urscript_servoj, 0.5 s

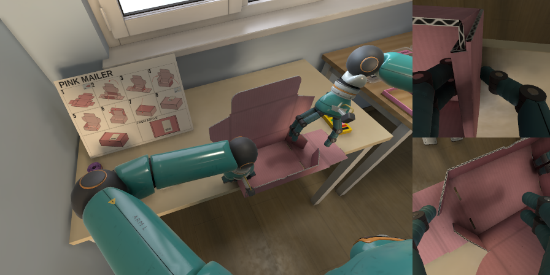R joints 90 56 -51 99 102 -87 -19, 478 -79 139, -21 37 -90, 19 92 34, 102, tips 0 -64 146, 12 55 147, -12 56 147. L joints 88 65 -74 126 62 -77 3, 448 153 28, 22 -4 -97, -14 99 -7, 5, tips 0 6 144, 12 -16 145, -12 -16 146. Torso joints 382. Base. Camera 140 255 657, 62 -4 -78, -16 -98 -8
servoj([1.5728, 0.9753, -0.8971, 1.7345, 1.7850, -1.5174, -0.3366]) # right
rq_move(49) # right
set_thumb([0.000, -0.064, 0.146]) # right
set_index([0.012, 0.055, 0.147]) # right
set_middle([-0.012, 0.056, 0.147]) # right
servoj([1.5380, 1.1430, -1.2860, 2.1997, 1.0893, -1.3491, 0.0476]) # left
rq_move(245) # left
set_thumb([0.000, 0.006, 0.144]) # left
set_index([0.012, -0.016, 0.145]) # left
set_middle([-0.012, -0.016, 0.146]) # left
set_torso([0.382])
set_base([0.000, 0.000, 0.0000])

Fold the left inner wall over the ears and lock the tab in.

servoj([1.7926, 0.6458, -1.0584, 1.6168, 1.5257, -1.5581, -0.3566]) # right
rq_move(80) # right
set_thumb([0.000, -0.056, 0.146]) # right
set_index([0.012, 0.049, 0.146]) # right
set_middle([-0.012, 0.049, 0.147]) # right
servoj([1.5383, 1.1439, -1.2859, 2.2021, 1.0872, -1.3491, 0.0490]) # left
rq_move(255) # left
set_thumb([0.000, -0.002, 0.141]) # left
set_index([0.012, -0.011, 0.144]) # left
set_middle([-0.012, -0.009, 0.143]) # left
set_base([0.000, 0.000, 0.0002])
